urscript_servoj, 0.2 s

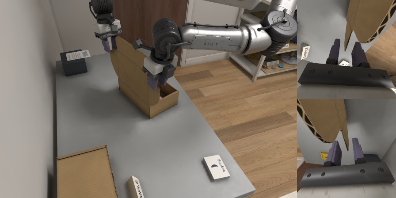R joints 72 52 -81 100 83 -78 -25, 534 -263 208, 5 17 -98, 95 -32 -1, 29. L joints 71 11 -70 64 75 -90 -57, 624 23 208, -5 -17 -98, -96 28 0, 30. Torso joints 473. Base. Camera 1106 327 633, -62 -43 -66, -58 82 1
servoj([1.2622, 0.9093, -1.4055, 1.7510, 1.4492, -1.3693, -0.4287]) # right
rq_move(177) # right
servoj([1.2399, 0.1914, -1.2247, 1.1179, 1.3028, -1.5745, -0.9991]) # left
rq_move(173) # left
set_torso([0.473])
set_base([0.000, 0.000, 0.0000])

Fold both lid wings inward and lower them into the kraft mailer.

servoj([1.2378, 0.8984, -1.4123, 1.7391, 1.4282, -1.3460, -0.4291]) # right
servoj([1.2193, 0.1857, -1.2316, 1.1078, 1.2878, -1.5525, -1.0061]) # left
set_base([0.000, 0.000, 0.0005])
